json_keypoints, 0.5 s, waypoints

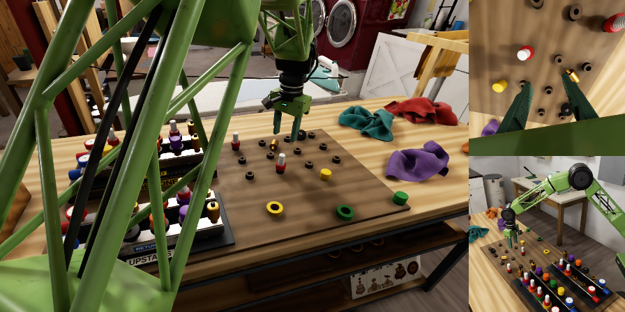R 945 -63 966, -1 0 -100, 43 90 0, 54. Base. Camera 272 -137 1367, 76 27 -59, 33 -94 0
{"arm": {"points": [945.8, -63.9, 1085.9, 928.9, -96.7, 965.9, 960.6, -30.3, 965.9]}, "base": [0.0, 0.0, 0.000]}

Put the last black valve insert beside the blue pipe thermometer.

{"arm": {"points": [1097.6, -107.2, 1052.3, 1097.3, -143.5, 932.1, 1097.7, -69.9, 932.4]}, "base": [0.0, 0.1, 0.000]}
